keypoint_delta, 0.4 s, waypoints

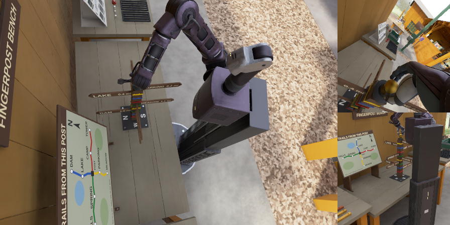R 13 788 464, 0 100 0, 3 0 100, 34, tips 12 16 104, 20 62 105, 5 62 105, -8 35 49, -18 35 44. Base. Camera 1303, 19 91 36, 98 -20 0

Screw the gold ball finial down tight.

R501499500547500514454500486t500498500i500503500m500504500r500497504l500499503 B500500500
